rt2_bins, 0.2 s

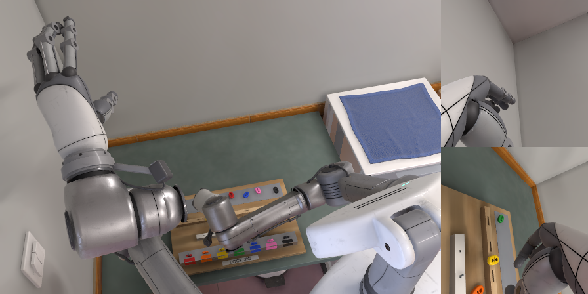R 614 -96 69, 5 -47 -88, 99 15 -2, 16, tips 16 28 122, 17 73 124, 7 47 80, -11 44 71. L 504 148 852, 76 -62 -17, -35 -19 -92, 104, tips 9 10 133, 25 -112 135, 6 -113 135, -11 -113 131. Base. Camera -7 313 1235, 52 -39 -76, -66 -75 -8

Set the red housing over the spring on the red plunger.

0 139 95 128 170 131 79 217 128 128 128 128 128 128 128 128 128 128 128 128 128 128 128 128 128 128 0 128 128 128 128 128 128 128 128 128 128 128 128 128 128 128
